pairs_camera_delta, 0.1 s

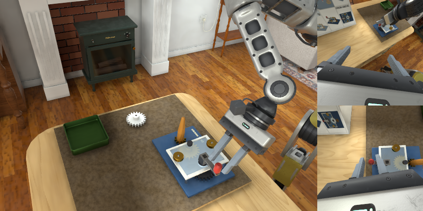R 144 133 602, -55 80 24, -60 -58 56, 32. L 439 119 425, -75 38 53, 25 -58 77, 110. Base. Camera 601, 4 -77 -64

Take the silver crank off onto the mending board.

R: position x=-1 y=+11 z=+11 rotation rx=+0.0 ry=+0.4 rz=+0.3 | L: position x=+0 y=+0 z=+0 | base forward=+0 left=+0 turn_left=+0.0
